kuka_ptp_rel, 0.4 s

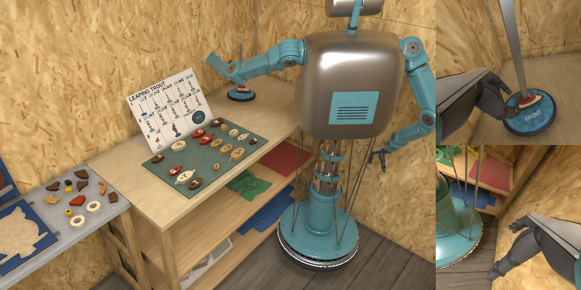R joints -31 28 -18 79 43 -19 -23, 100 -281 638, -28 3 -96, 91 34 -25, 96, tips 15 -12 123, 21 106 124, 4 106 125. L joints 37 48 -11 47 86 -70 -35, 506 482 960, -8 -41 -91, -98 18 1, 22, tips 15 -21 125, 16 -72 126, 7 -45 71. Torso joints 422. Base. Camera -1414 445 1950, 79 7 -61, 5 -100 -5

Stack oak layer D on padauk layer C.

R: PTP_REL {A1 0.15, A2 0.06, A3 -0.09, A4 -0.11, A5 0.14, A6 -0.06, A7 -0.02}
L: PTP_REL {A1 -32.30, A2 12.44, A3 9.64, A4 28.31, A5 6.77, A6 17.75, A7 20.68}
L: GRIP(20.8)
L: SET_thumb({thumb_x -0.1, thumb_y -1.3, thumb_z -1.0})
L: SET_middle({middle_x 0.0, middle_y 0.9, middle_z 1.5})
